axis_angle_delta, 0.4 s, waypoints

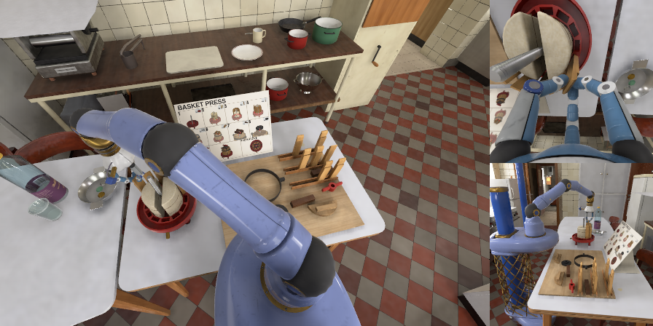R 470 424 211, -5 -5 -100, 53 84 -7, 5, tips 0 -13 147, 6 7 144, -6 7 144. Base. Head -13 54. Camera 11 135 832, 57 -13 -81, -22 -97 0

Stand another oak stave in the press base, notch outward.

position: 0.0 0.0 -1.0; rotation: 0.27 -0.96 0.04 1.2; gripper: 0.0; thumb: 0.0 1.4 -0.7; index: -1.0 -0.9 -0.8; middle: 1.1 -0.9 -0.8
base: 0.0 0.0 0.0
head: 0.5 0.0
